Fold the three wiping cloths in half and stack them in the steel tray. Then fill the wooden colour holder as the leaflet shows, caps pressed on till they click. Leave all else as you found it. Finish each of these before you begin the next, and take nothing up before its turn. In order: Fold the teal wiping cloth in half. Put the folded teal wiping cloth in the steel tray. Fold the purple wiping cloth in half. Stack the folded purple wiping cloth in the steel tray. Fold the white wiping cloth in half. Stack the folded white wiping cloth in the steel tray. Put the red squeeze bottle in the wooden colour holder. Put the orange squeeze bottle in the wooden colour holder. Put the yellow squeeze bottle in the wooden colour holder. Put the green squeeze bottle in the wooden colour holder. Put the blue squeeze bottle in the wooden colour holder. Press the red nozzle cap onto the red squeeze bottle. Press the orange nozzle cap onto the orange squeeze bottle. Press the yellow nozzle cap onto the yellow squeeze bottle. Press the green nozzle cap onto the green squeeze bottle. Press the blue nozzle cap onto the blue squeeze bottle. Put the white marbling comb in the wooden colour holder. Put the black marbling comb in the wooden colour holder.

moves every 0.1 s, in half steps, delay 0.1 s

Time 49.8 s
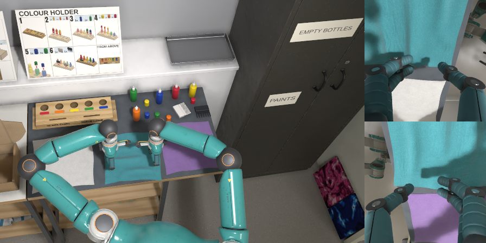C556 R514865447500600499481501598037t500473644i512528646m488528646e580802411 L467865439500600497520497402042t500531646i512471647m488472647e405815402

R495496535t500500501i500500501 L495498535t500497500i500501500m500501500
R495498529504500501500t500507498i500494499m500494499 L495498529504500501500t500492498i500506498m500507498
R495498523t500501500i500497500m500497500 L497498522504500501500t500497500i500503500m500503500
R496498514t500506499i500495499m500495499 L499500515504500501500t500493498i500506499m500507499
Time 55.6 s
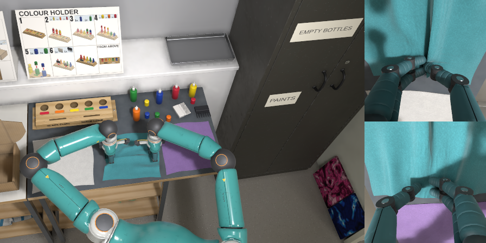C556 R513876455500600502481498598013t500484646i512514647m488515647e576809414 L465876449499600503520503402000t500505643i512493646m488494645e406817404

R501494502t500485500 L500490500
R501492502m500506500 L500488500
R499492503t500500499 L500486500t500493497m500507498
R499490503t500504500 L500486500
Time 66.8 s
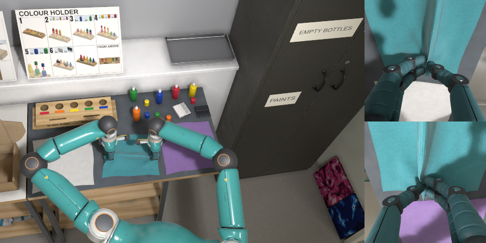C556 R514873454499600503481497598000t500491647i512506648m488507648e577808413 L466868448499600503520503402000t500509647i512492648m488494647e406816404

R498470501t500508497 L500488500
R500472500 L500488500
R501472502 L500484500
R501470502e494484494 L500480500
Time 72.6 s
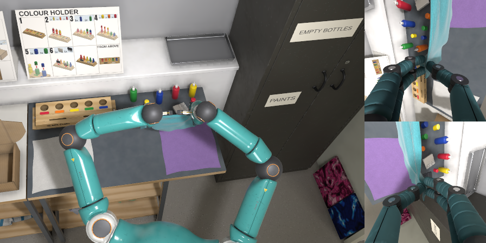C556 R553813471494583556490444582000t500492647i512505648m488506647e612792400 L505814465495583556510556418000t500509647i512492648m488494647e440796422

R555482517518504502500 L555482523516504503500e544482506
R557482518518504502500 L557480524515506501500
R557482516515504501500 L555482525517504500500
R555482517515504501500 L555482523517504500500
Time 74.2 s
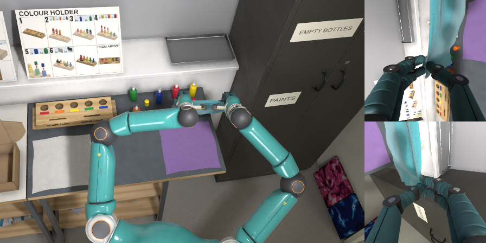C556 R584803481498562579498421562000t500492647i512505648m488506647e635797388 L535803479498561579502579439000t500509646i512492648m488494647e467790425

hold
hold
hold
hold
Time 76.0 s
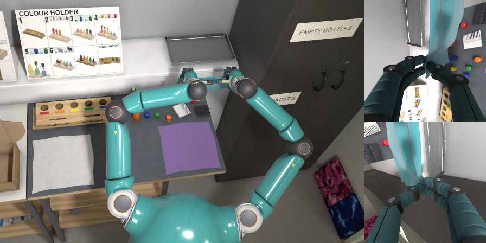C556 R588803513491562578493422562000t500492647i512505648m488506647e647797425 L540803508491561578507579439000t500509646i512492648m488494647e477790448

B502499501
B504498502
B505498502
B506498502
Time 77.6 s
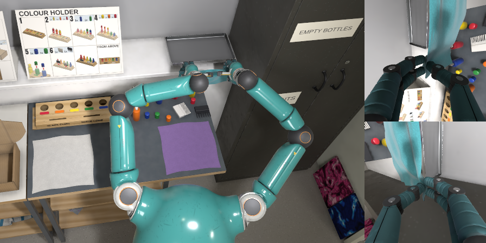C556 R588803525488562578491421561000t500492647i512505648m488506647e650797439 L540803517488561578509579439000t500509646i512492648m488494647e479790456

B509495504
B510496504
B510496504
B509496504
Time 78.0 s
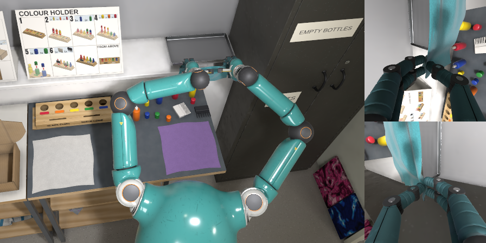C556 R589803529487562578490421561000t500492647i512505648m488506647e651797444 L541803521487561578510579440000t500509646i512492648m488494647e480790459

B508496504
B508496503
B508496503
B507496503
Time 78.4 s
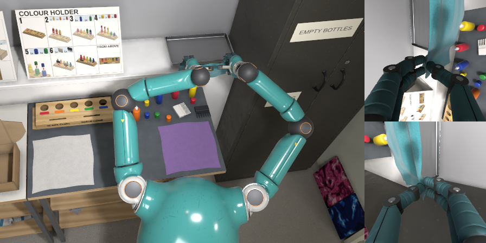C556 R589803533487562577489421561000t500492647i512505648m488506647e652797449 L541803525486561578510579440000t500509646i512492648m488494647e481790462

B506497503
B506497503
B505498502
B504498502
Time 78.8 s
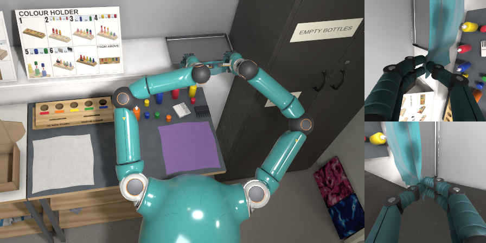C556 R589803537486562577489421561000t500492647i512505648m488506647e653797453 L541803528486561578511579440000t500509646i512492648m488494647e482790464

B504498502
B503498501
B502499500
hold
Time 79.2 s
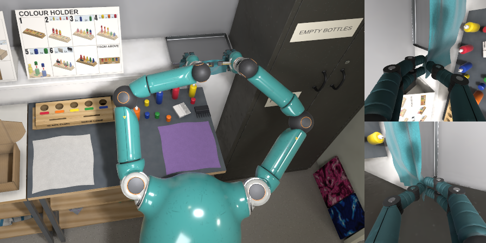C556 R589803539486562577488421561000t500492647i512505648m488506647e653797455 L541803530485561578511579440000t500509646i512492648m488494647e482790466

hold
hold
hold
hold
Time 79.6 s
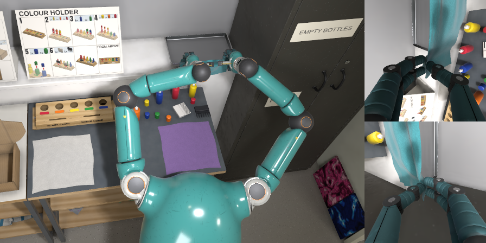C556 R589803539486562577488421561000t500492647i512505648m488506647e653797455 L541803530485561578511579440000t500509646i512492648m488494647e482790466

hold
hold
hold
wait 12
R501500508502500499500 L500500506502500499500
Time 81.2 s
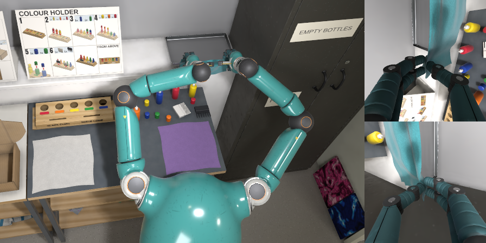C556 R589803539486562577488421561000t500492647i512505648m488506647e654797455 L541803530485561578511579440000t500509646i512492648m488494647e482790466

R500500517504500501500 L500500517504500501500
R499500528505500502500 L497502529505500502500
R500500536507500502500 L497500535507500502500
R499500545511500502500 L498500543509500501500
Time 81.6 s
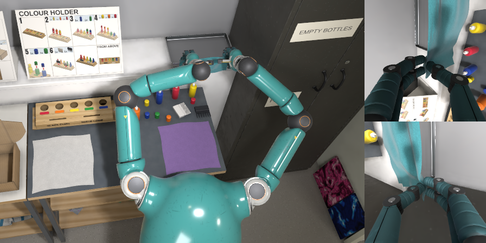C556 R589803543485559579489419558000t500492647i512505648m488506647e653798456 L541803534485559579510581442000t500509646i512492648m488494647e483791466

R498500549511500502500 L498500549511500500500
R499500551511500502500 L499502551511500502500
R499500551511500502500 L498500549511500502500
R497500552511498502500e484508514 L499500551513500502500
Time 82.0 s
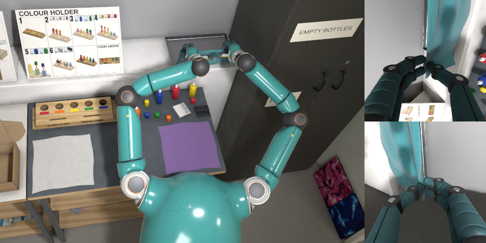C556 R589803554484552584490415551000t500492647i512505648m488506647e650800460 L540803545484552584510585448000t500509646i512492648m488494647e485793468

R497498552511498502500e483506512 L499500551513500502500
R496500550511500502500 L498500549511500502500
R499502551513500502500 L498500549511500502500
R499500551514500504500 L499500551513500500500
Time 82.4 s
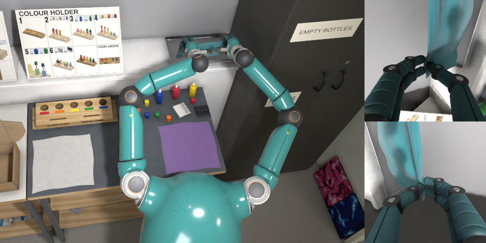C556 R588803566483545588491411544000t500492647i512505648m488506647e646802463 L540803556482545588508589456000t500509646i512492648m488494647e488796470

R499498551512500504500 L499500551513500500500
R497500552511500502500 L498500549511500502500
R497502552513500502500 L498500549512500504500
R497504552513500502500 L499502551513500502500
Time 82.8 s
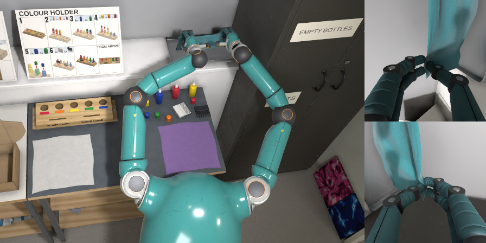C556 R588803577482537591493407536000t500492647i512505648m488506647e641806467 L539803568482537591507593464000t500509646i512492648m488494647e491799472

R496506550513500502500 L496506550513500502500
R494508549514500504500e468514518 L496510548514502504500
R492512549517500505500e469516515 L493512547516502503500
R491514548517500505500 L491516548518500502500
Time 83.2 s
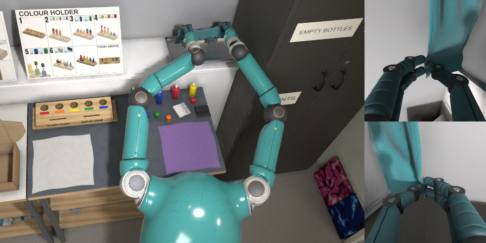C556 R587804589481527594495404526000t500492647i512505648m488506647e634810471 L538804579481527594505596474000t500509646i512492648m488494647e496803474

R491518548516500503500 L491518548518500502500
R492518543516500503500 L494516542516500503500
R492514537514500504500 L495514535513500502500
R495508527511500502500 L495510527511500500500
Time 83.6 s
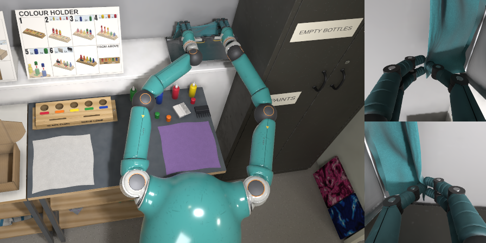C556 R584808598480515597497401515000t500492647i512505648m488506647e626815475 L536807589480515597503599485000t500509646i512492648m488494647e499809476

R496506518509500501500 L496506518507500502500
R499504509 L497502510
L501500502503502501500
hold
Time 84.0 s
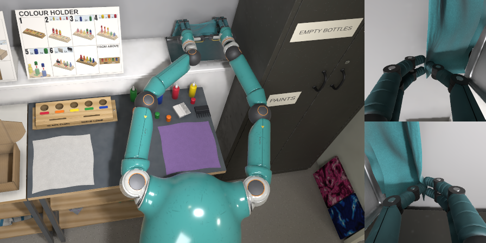C556 R584809602480510597498401510000t500492647i512505648m488506647e620818476 L535809592480511597502599489000t500509646i512492648m488494647e502812477

L500502500500500500500
hold
L500500500
hold
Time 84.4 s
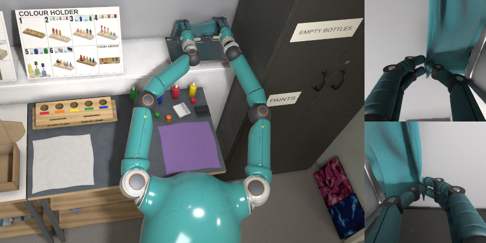C556 R584809602480510597498401510000t500492647i512505648m488506647e620818476 L536809592481510598502599490000t500509646i512492648m488494647e502812477

hold
hold
hold
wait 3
R499502498498502501500 L501504497497500499500
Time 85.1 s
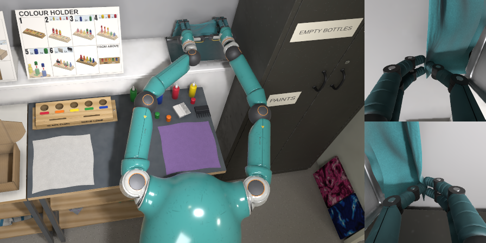C556 R584809602480510597498401510000t500492647i512505648m488506647e620818476 L536809592481510598502599490000t500509646i512492648m488494647e502812477

R501506496496500499500 L501508496496500499500
R502512493493500498500 L502512493494500500500
R502516489493500498500 L502516489493500498500
R504520486490500497500 L502520487490500497500
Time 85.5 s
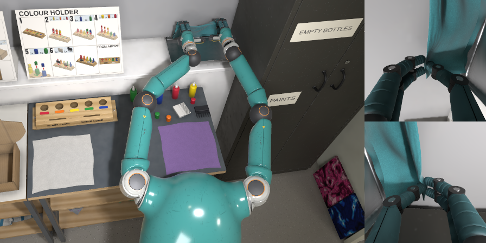C556 R584811601481514597497401514000t500492647i512505648m488506647e622818476 L536811591481514597502599486000t500509646i512492648m488494647e501812477

R504520486489500498500 L501520485489500498500
R504520486487500498500 L503520484487498498500
R503520484484500497500 L503520484484500497500
R502520482484500497500 L503520484484500497500
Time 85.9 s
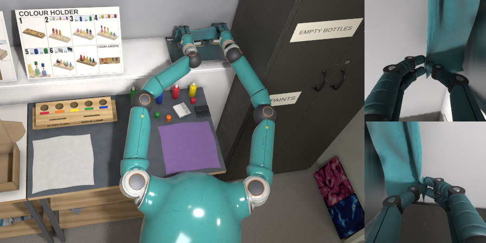C556 R585815597481523595496403523000t500492647i512505648m488506647e626818475 L537815588481523595504597477000t500509646i512492648m488494647e499811477

R504518482484500497500 L501518485484500497500
R505518483484500497500 L503518484484500497500
R503518484483500495500 L504518482484500497500
R502518482483500495500 L502518482484498497500
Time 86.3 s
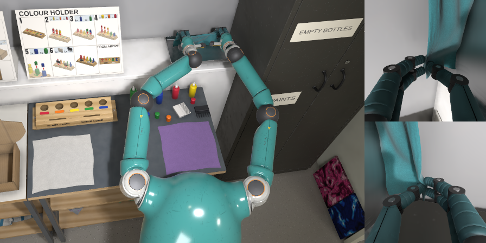C556 R586820594482535592494406534000t500492647i512505648m488506647e628817475 L537820584482535592507594466000t500509646i512492648m488494647e498811477

R502518482484500497500 L503518484484500497500
R503518484484500497500 L505518483482500496500
R503518484484500497500 L503518484482500498500
R504516486484500497500 L503516484487500498500
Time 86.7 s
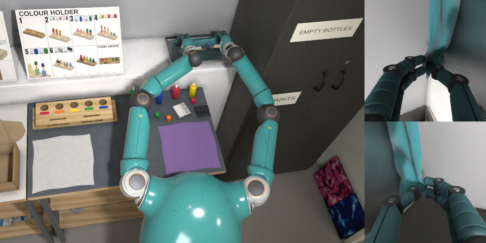C556 R586824590483546587491411545000t500492647i512505648m488506647e629816474 L538824580483547587509588454000t500509646i512492648m488494647e498810477

R504514488487500498500 L502514487489500498500
R500510489490498497500 L501512491490500497500
R502508493493500498500 L502508493493500498500
R501504497
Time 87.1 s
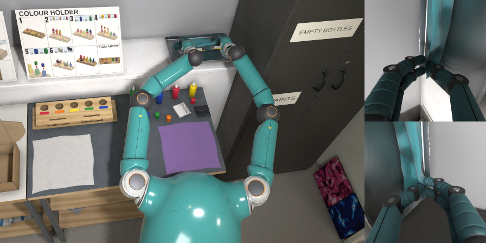C556 R587827587483554583489416553000t500492647i512505648m488506647e628815474 L538827577484554583511584447000t500509647i512492648m488494647e498810477

hold
hold
R501502497497500499500 L501502497497500499500
R501504496e500492500 L501504496496500499500
R502504493496500499500 L502506493494500500500
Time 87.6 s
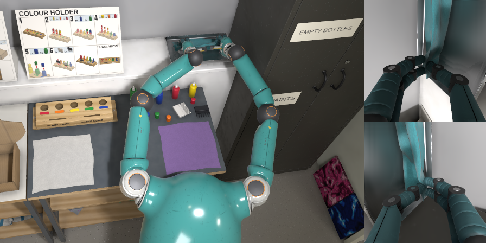C556 R587828586484556582489417555000t500492647i512505648m488506647e628815474 L539828577484555582511583446000t500509647i512492648m488494647e498810477

R502506489493500498500 L503506490493500498500
R502508487490500497500 L502508487490500497500
R504508486489500498500 L501510485489500498500
R504510486487498498500 L502510487489500498500
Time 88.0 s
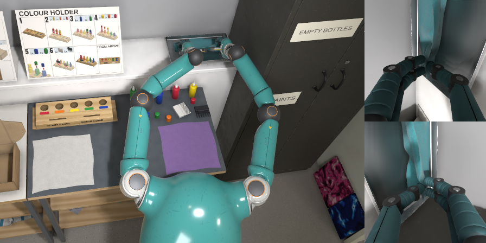C556 R587829584485560578488420559000t500492647i512505648m488506647e628814474 L539829574485561578512579441000t500509647i512492648m488494647e498810477

R504510486489498498500 L504510486489500498500
R501510485489500498500 L503510484489500500500
R503510484489502498500 L503510484489500500500
R502510487490500497500 L502508487489500498500
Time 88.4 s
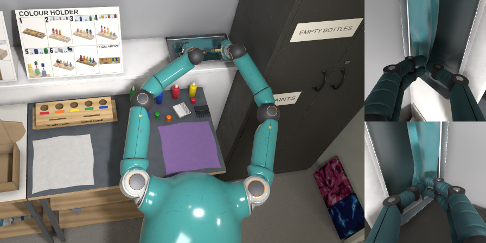C556 R588832580485567572487426566000t500492647i512505648m488506647e628813474 L540832571486567573513574434000t500509647i512492648m488494647e498809477

R503510490491500499500 L503508490490500497500
R502508493494500500500 L502506493
R501504496496500499500 L500506494496498499500
R501502497
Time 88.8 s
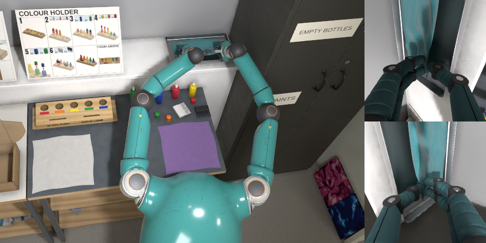C556 R589834578486571569486430570000t500492647i512505648m488506647e627813474 L540833569487571569514570430000t500509647i512492648m488494647e498809477

hold
hold
hold
R501500496 L501500497
R502500493 L502500493
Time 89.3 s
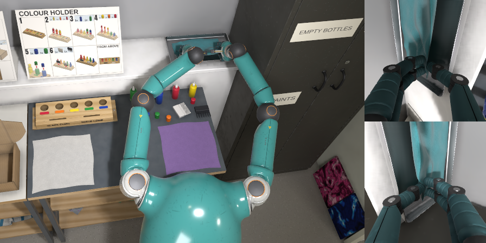C556 R589834578486572568486431571000t500492647i512505648m488506647e627813474 L540834568486572568515569429000t500509647i512492648m488494647e499809477

R504500492 L501500491
R502500493t500507497 L500500494
R499498498t500503497i500498498m500498498 L499498498t500497498i500502498m500501499
R499496503t500495499i500507499m500506499 L501496502t500504499i500495499m500493500
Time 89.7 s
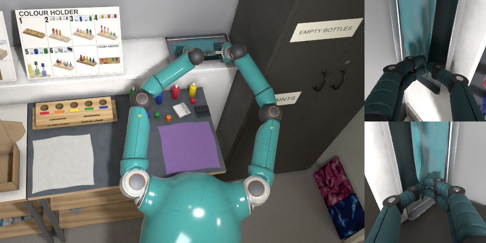C556 R589834576486572568486431571000t500492647i512505648m488506647e630813473 L541834567486572568515569430000t500509647i512492648m488494647e498809477

R498494505t500490499i500512499m500511499 L499496504t500509499i500491499m500488499
R499496504t500489500i500513500m500511500 L499496504t500510500i500490500m500489500
R499496504t500493500i500508500 L499494504t500507500i500493500
R499496504 L501496504
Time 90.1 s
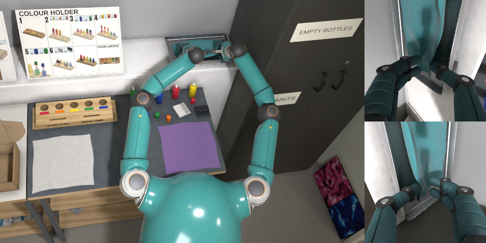C556 R589833577486572568486431571017t500482645i512516646m488516646e628812473 L540833568486572568515569429016t500517646i512484647m488484647e498809476

L501498502
hold
hold
R499498492 L500498494
R500496483 L501496485
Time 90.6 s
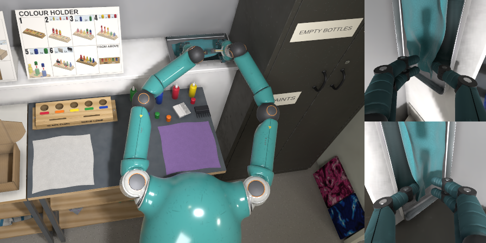C556 R589832578486572568486431571020t500481645i512518646m488518647e627812474 L541832568486572568515569429020t500520646i512482647m488482647e499809476

R503494473 L502494474
R505492466 L501492466
R501488461497500499500e533484484 L499488460498500501500
R496486457496500499500t500499500i500501500m500501500e524478485 L496486457496500499500m500499500
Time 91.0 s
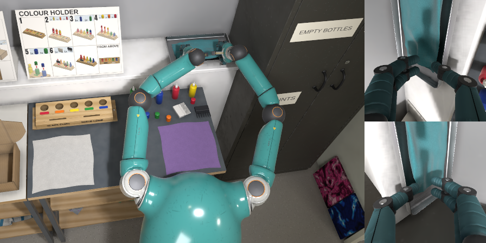C556 R589831573486572568486430570020t500481645i512518646m488518647e634811472 L541831563486572568514570430020t500519646i512482647m488482647e495807476

R490482455493500498500 L489484457493500498500
R487482456493500498500i500501500 L487482456491500499500t500501500i500499500m500499500
R485478457493500498500 L485480458491500499500
R485480457491500499500t500499500i500501500m500501500 L485480458491500499500i500499500m500499500
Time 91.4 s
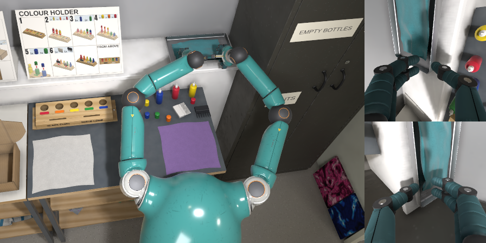C556 R587827563487574566486433573022t500480645i512518646m488519647e638807469 L539827553487575565515567427021t500520646i512482647m488482647e489804474

R485480457491500499500 L485480457491500499500
R485480458491500499500i500501500 L484480459491500499500t500501500i500499500
R487482462493500498500 L487482462493500498500
R489486468493498498500 L489486468493500498500
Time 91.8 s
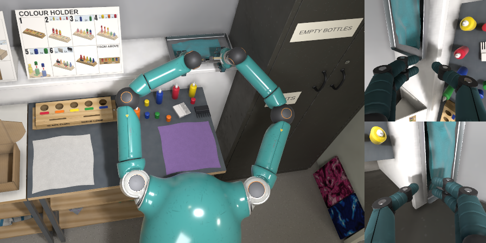C556 R584823553488578561485438577023t500479645i512519646m488519647e639803467 L536823544488578561515562423023t500520646i512481647m488481647e483801472

R491490475 L491490475
R494494483496500499500 L494492483496500499500
R497496492
R499498498
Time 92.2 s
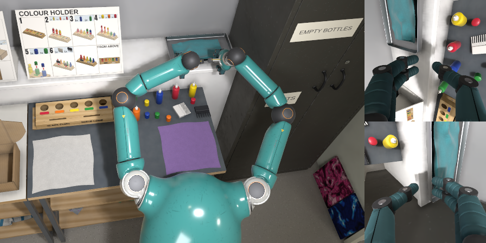C556 R582821547488581558484441579023t500479645i512520646m488520647e639801466 L534820538489581558516559421024t500521646i512480647m488481647e480799471

hold
hold
R499502490497500499500m500501500 L498502488498500501500m500499500
R498504475495500498500t500499500i500501500 L496506476494500500500i500499500
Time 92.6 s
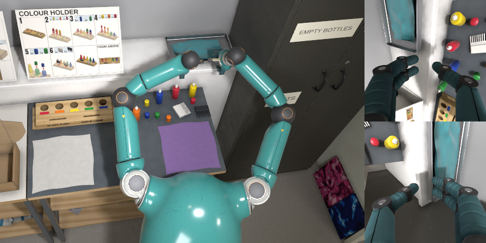C556 R582820547488581557484441579023t500479645i512520646m488520647e638801466 L534820538489581557516559420024t500521646i512480647m488481647e480799471

R496506459490500497500e511490490 L492508460490500497500
R494510447487500498500t500499500i500501500m500501500e509486490 L492510448486500496500t500501500m500499500
R491514438482500498500t500499500 L491512438482500498500
R493518431480500497500t500499500i500501500m500501500 L490516429480498498500t500501500i500499500m500499500
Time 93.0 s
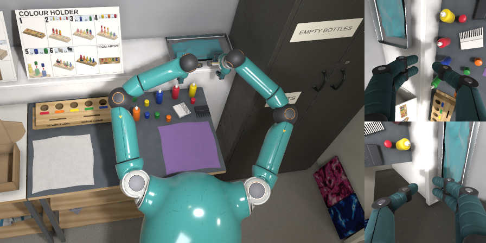C556 R581822539490585552483447583025t500478645i512520647m488520647e640800464 L533822529490585552516553417025t500521646i512479647m488480647e477799470

R491516427480500497500 L489516426480498497500t500501500e471488485
R491514425479500495500t500499500i500501500m500501500 L487514426480500497500t500501500i500499500m500499500e467482480
R491514425481500494500i500501500 L489514426480500497500t500501500i500499500e471492485
R493516426482500496500t500499500i500501500m500501500 L489518426480500497500t500501500i500499500m500498500e475500490
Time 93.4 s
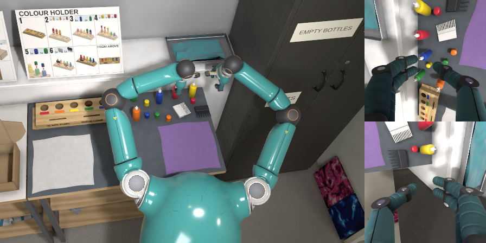C556 R579825523492592539482460590027t500478645i512521647m488521647e642798463 L531825513492591540518540410027t500522646i512479647m488479647e470797467

R495520430480500497500i500501500 L490520429480500497500
R493524431480500497500t500499500i500501500m500501500 L491522431480498497500t500501500i500499500
R494530434482500496500 L494528434482498498500
R497536437484500497500e513504495 L495536438484500497500
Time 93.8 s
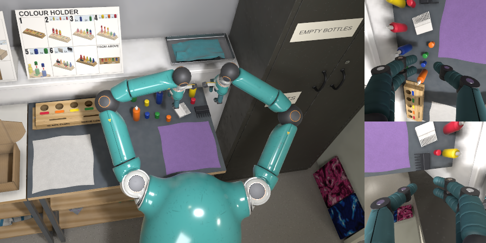C556 R577830506495596526481473595029t500477646i512522647m488522647e644798462 L529830497495596526519527405029t500523646i512478647m488477647e465798465

R500544441485500499500e515506495 L498542441486500496500
R502548444487500498500t500499500i500501500m500501500 L500548445487500498500t500501500i500499500
R503554448489500498500 L501554449487500498500
R502556451489500498500 L502556451489500498500
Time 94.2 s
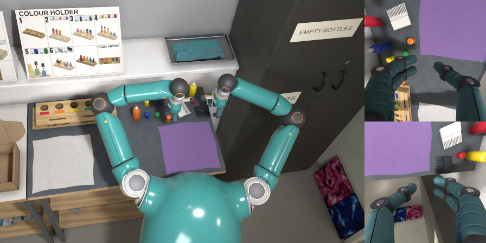C556 R577839493497599516481484597030t500476646i512523647m488523647e647800461 L528839483497599516519516403030t500524646i512477647m488477647e460801464

R501558449489500498500 L501558449489500498500e485516501
R504558450489500498500 L501558449489500498500m500499500e490516501
R504554456489500500500 L501552455490500497500e492518503
R504546463491500499500 L502544463491500499500e498516505
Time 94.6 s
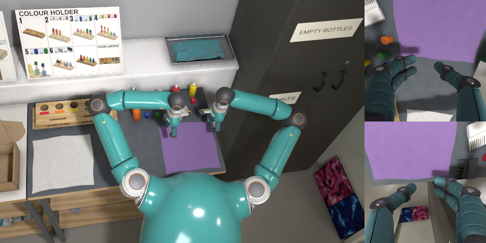C556 R578852481499600508480492598031t500475646i512524647m488523647e650804461 L529852472498600508520508402031t500525646i512476647m488477647e457805465

R502532470493500498500 L503534471493500498500
R501522478 L501524478496500499500
R500512489 L499510490497500499500
hold
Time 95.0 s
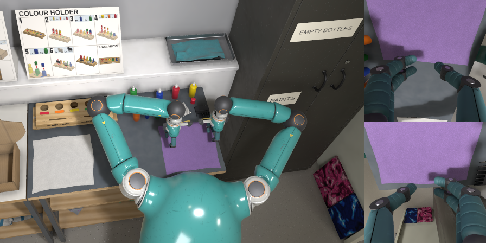C556 R578860475499600503481497598031t500475646i512524647m488524647e652807462 L530860465499600503520503402031t500525646i512476647m488476647e457808466

L500500500
hold
hold
R501504502 L501504502
R499510503t500499500i500501500m500501500 L501510502
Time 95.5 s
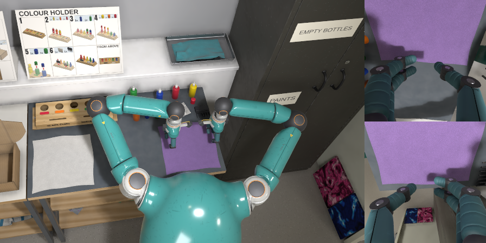C556 R578860474499600503481497598031t500475646i512524647m488524647e652807462 L530860465500600503520503402031t500525646i512476647m488476647e456809466

R499516503 L501516502
R499520503 L499520504
R499524503 L499524504
R499526503 L499528504t500501500i500499500
